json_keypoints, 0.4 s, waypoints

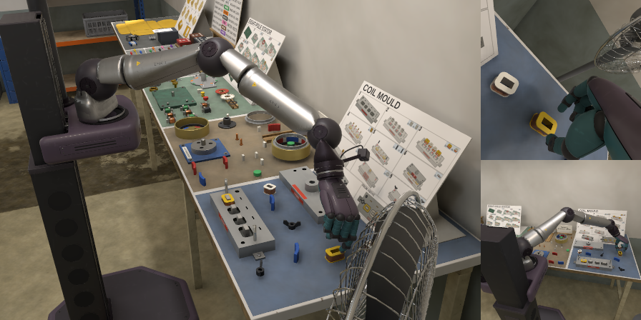R 497 -578 49, -20 -1 -98, 7 -100 0, 22, tips 15 21 124, 15 73 125, 7 44 74, -10 40 66, -21 39 59. Base. Camera 46 -1335 706, 26 85 -46, 95 -32 -4
{"arm": {"points": [521.5, -576.1, 166.1, 495.5, -556.6, 48.7, 498.4, -598.9, 48.6], "thumb": [15.0, 20.9, 123.9], "index": [15.2, 72.7, 125.1], "middle": [6.6, 43.9, 74.0], "ring": [-9.7, 40.4, 65.9], "little": [-21.4, 39.2, 59.1]}, "base": [0.0, 0.0, 0.000]}

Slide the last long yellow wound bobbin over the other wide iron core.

{"arm": {"points": [521.0, -575.7, 139.4, 495.0, -556.5, 21.9, 497.9, -598.4, 22.0], "thumb": [15.3, 20.2, 124.0], "index": [15.2, 72.9, 125.2], "middle": [6.6, 43.3, 73.3], "ring": [-9.8, 39.9, 65.5], "little": [-20.8, 39.4, 58.3]}, "base": [0.0, 0.1, 0.000]}
